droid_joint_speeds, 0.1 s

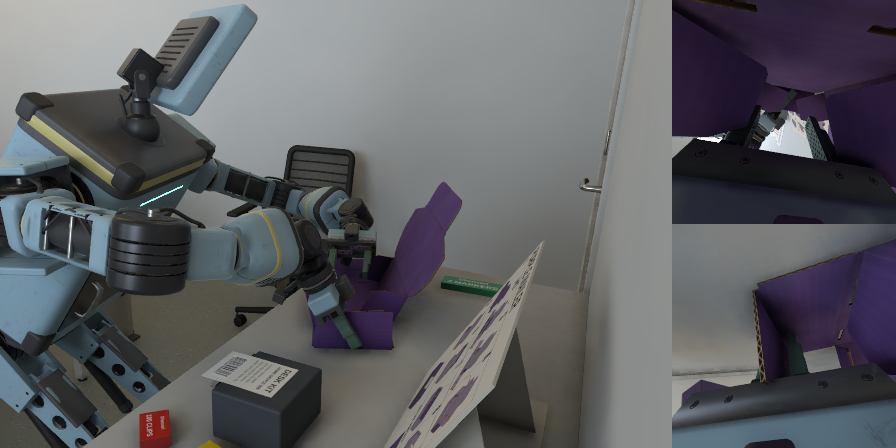R joints 128 31 -105 105 -120 66 -106, 599 -104 19, 52 8 -85, -16 99 0, 12. L joints 87 47 -58 98 124 -49 -64, 548 101 66, 9 -94 -33, 100 9 2, 63. Torso joints 310. Base. Camera 733 -1002 510, -18 94 -29, 98 20 4

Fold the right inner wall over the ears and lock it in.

[0.13, 0.01, 0.06, 0.08, 0.10, 0.17, -0.04, 0.82, 0.00, 0.01, -0.01, 0.04, -0.02, 0.02, 0.03, 0.43, 0.001, 0.000, 0.000, 0.00]
